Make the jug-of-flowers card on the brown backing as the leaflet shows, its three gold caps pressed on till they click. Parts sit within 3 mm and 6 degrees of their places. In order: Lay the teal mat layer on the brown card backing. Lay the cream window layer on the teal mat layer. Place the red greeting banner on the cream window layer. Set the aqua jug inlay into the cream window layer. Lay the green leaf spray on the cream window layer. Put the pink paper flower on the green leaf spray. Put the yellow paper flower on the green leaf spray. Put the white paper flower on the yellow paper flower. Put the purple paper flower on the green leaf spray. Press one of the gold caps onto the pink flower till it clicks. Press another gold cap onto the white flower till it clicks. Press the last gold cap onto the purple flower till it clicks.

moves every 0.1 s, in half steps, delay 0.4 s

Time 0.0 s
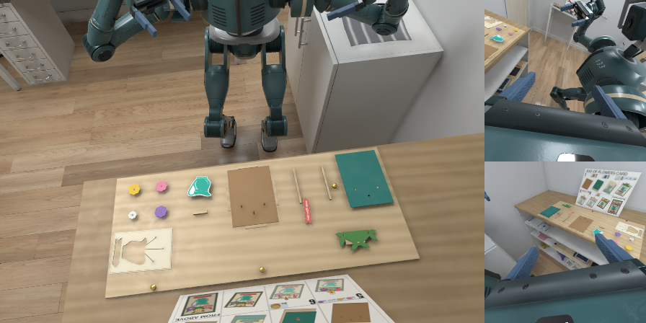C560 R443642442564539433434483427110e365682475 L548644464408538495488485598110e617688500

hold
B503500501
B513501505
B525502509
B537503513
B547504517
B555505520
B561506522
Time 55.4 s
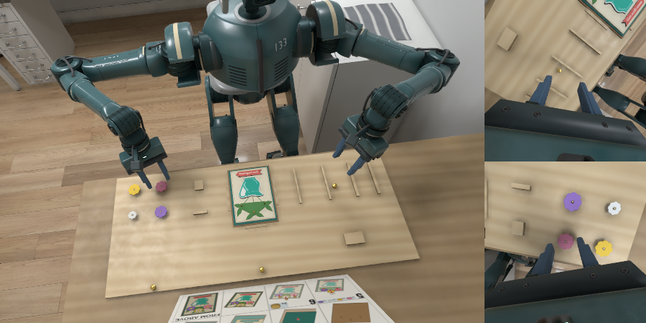C560 R427705352515595472412500452044e367662421 L556690356473595485452500587051e622663413

R501506497
hold
R500502500
hold
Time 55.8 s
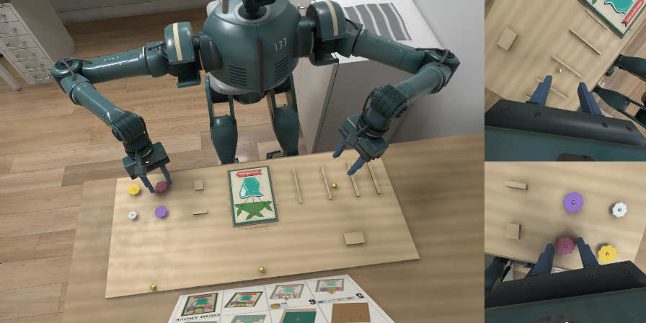C560 R428709351515595472412500452044e367662419 L556690356473595485452500588051e622663413

R500500500
R500500500500500500476
hold
hold
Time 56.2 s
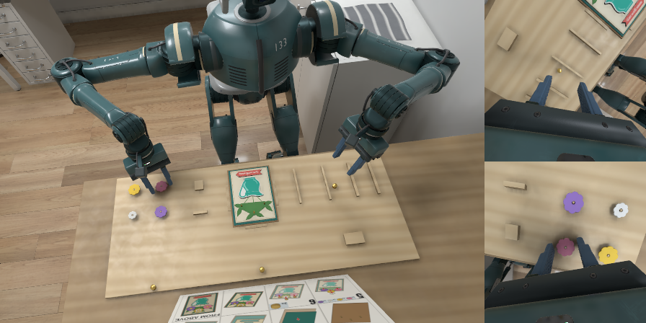C560 R428710351515595472412500452044e367662419 L556690356473595485452500588051e622663413

hold
hold
hold
hold
hold
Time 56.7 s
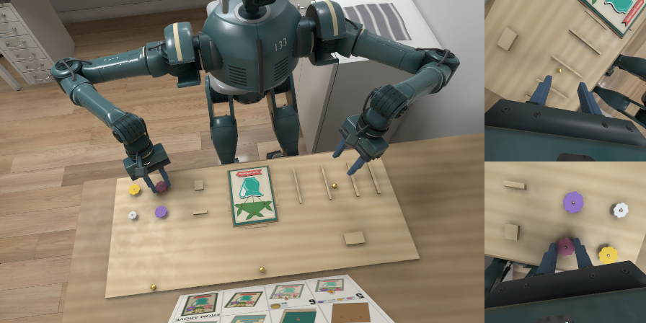C560 R428710351515595472412500452032e367662419 L556690356473595485452500588051e622663413

R500488500
R500476500
R502468499
R506464500
R526460496
R553460493
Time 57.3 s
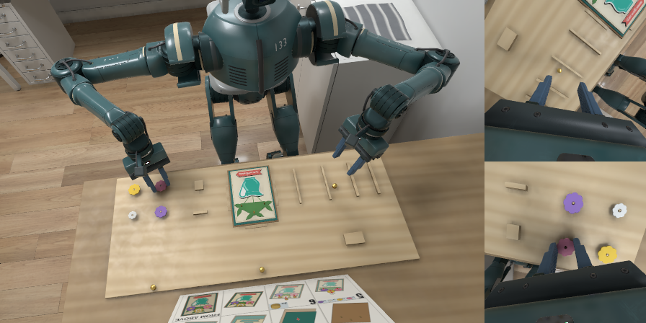C560 R428708351515595472412500452031e367662419 L556690356473595485452500588051e622663413

R579474489
R596490487e543490404
R604498486e550486402
R604500486
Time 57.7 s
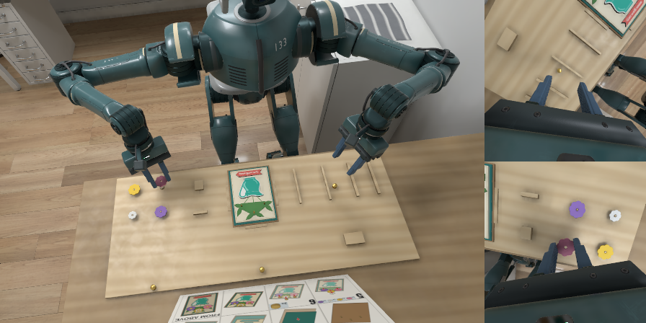C560 R432700350515595472412500452031e368662416 L556690356473595485452500588051e622663413

R604500486
R606500485
R606500485
R604500486
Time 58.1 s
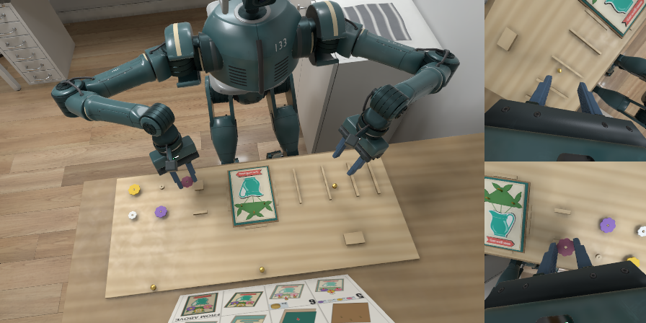C560 R453697347515595472412500452031e377660396 L556690356473595485452500588051e622663413

R604500486
R602504487e591488448
R589516487
R571526490
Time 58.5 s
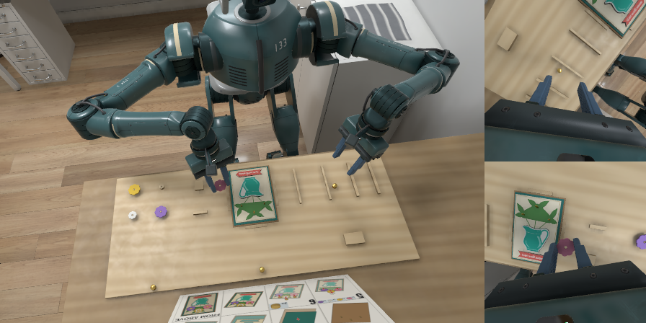C560 R474698344515595472412500452031e394658376 L556690356473595485452500588051e622663413

R540532493
R516528496
R502520499
R498510501
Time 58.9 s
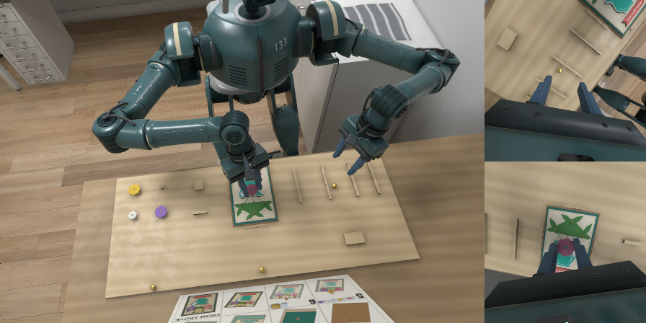C560 R497700341514595472412499452031e413656364 L556690356473595485452500588051e622663413

hold
hold
R500500500
hold
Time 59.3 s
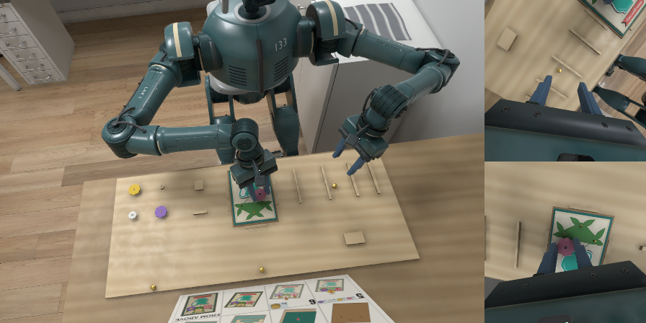C560 R501705340515595472412500452031e418659362 L556690356473595485452500588051e622663413

hold
R505500492
R511502483
R514504480
R512506481
R510506486
R505504492
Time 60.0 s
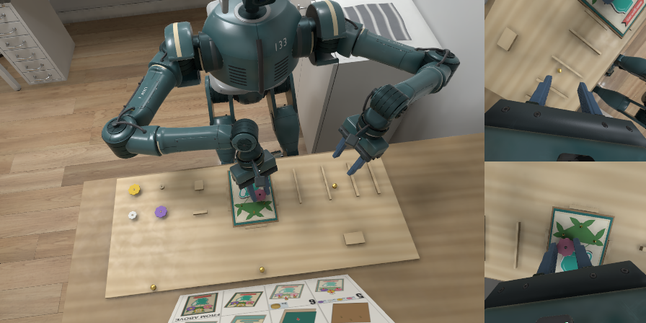C560 R501705339515595472412500452031e419660362 L556690356473595485452500588051e622663413

R503504497
R500506500
R500508500
R500510500
